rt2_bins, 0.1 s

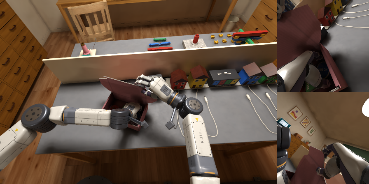R 649 -220 232, 26 82 -50, 17 48 86, 42, tips 15 19 124, 24 76 125, 6 75 125, -10 40 66, -21 39 59. L 592 -199 21, 0 0 -100, -100 6 0, 67, tips 15 -6 125, 24 -88 126, 6 -88 125, -10 -40 66, -21 -39 60. Base. Camera 335 -335 696, 51 21 -83, 30 -95 -5

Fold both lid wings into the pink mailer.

0 127 123 131 128 128 128 145 128 128 128 128 128 128 128 128 128 128 128 128 128 128 128 128 128 138 128 128 128 109 128 124 128 128 132 128 128 133 128 128 128 128 128 128 128 128 128 128
